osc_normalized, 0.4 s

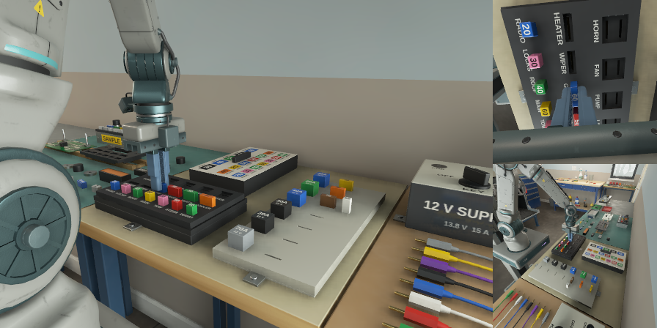R 398 191 54, 0 0 -100, 100 1 0, 8. Base. Camera -12 -294 275, 79 54 -29, 57 -82 0

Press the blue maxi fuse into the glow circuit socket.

[0.000, 0.000, 0.000, 0.000, 0.000, 0.000, 0.68, 0.000, 0.000, 0.000]
